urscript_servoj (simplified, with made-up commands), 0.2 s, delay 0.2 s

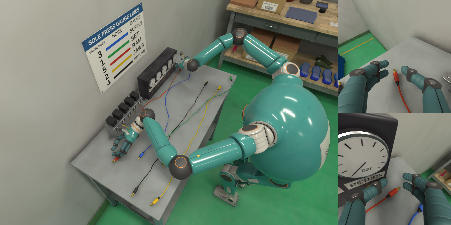R joints 132 41 -116 84 -125 78 10, 718 -186 67, 69 -50 -53, -42 -86 28, 32, tips 0 -24 145, 12 25 146, -12 25 146. L joints 77 80 -50 92 -150 99 -10, 593 570 68, 26 80 -53, 85 -46 -27, 26, tips 0 23 146, 12 -21 147, -12 -21 147. Torso joints 378. Base. Camera 119 792 945, 36 -51 -78, -81 -58 1
right: servoj([2.3013, 0.7186, -2.0280, 1.4651, -2.1740, 1.3571, 0.1662])
right: rq_move(189)
right: set_thumb([0.000, -0.024, 0.145])
right: set_index([0.012, 0.025, 0.146])
right: set_middle([-0.012, 0.025, 0.146])
left: servoj([1.3450, 1.3982, -0.8647, 1.6129, -2.6154, 1.7321, -0.1695])
left: rq_move(201)
left: set_thumb([0.000, 0.023, 0.146])
left: set_index([0.012, -0.021, 0.147])
left: set_middle([-0.012, -0.021, 0.147])
set_torso([0.378])
set_base([0.000, 0.000, 0.0000])

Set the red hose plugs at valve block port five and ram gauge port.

right: servoj([2.2560, 0.6732, -2.0246, 1.4006, -2.1540, 1.3901, 0.2042])
right: rq_move(179)
right: set_thumb([0.000, -0.029, 0.146])
left: servoj([1.3052, 1.3928, -0.8751, 1.6073, -2.6298, 1.6989, -0.1366])
left: rq_move(202)
left: set_thumb([0.000, 0.022, 0.146])
set_base([0.000, 0.000, 0.0001])
